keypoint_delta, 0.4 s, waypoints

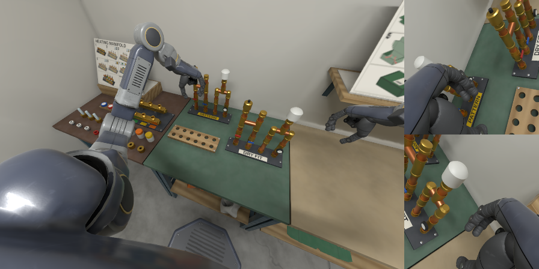R 445 341 281, 0 100 0, -14 0 99, 39, tips 15 21 124, 24 74 125, 7 74 126, -10 40 66, -22 40 60. L -39 327 483, 1 100 0, -92 0 -40, 43, tips 14 -18 124, 24 -76 125, 6 -76 125, -10 -40 66, -22 -39 59. Base. Head 22 51. Camera 1445, 0 78 63, 100 0 0

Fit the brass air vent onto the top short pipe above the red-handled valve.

R500500500501500496499500505t500500500i500499500m500500500r500500500l500500500 L464514505494499497503500501t500500500i500500500m500500500r500500500l500500500 B500500500
